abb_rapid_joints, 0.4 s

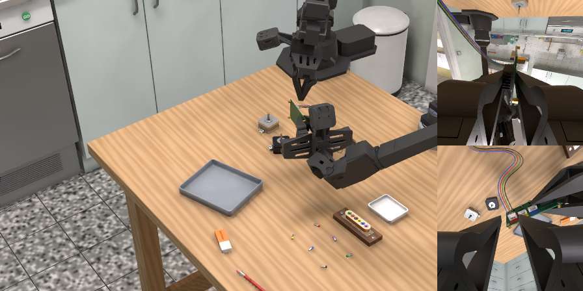R joints 57 21 66 -9 89 89, 342 -86 1020, 16 -3 -99, 53 85 6, 24. L joints 42 36 90 108 67 -129, 363 -39 984, -23 -97 0, 97 -23 -1, 10. Camera 1062 1082 1907, -32 -73 -60, -90 44 -5
T_ROB_R: MoveAbsJ [57.4,21.0,66.3,-8.6,89.3,89.3], vmax, fine, tool0;
T_ROB_R: g_MoveTo 24.3;
T_ROB_L: MoveAbsJ [41.7,35.6,89.9,107.8,67.2,-128.7], vmax, fine, tool0;
T_ROB_L: g_MoveTo 10.4;

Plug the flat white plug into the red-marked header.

T_ROB_R: MoveAbsJ [54.8,22.8,62.8,-4.3,92.2,126.9], vmax, fine, tool0;
T_ROB_L: g_MoveTo 0.3;
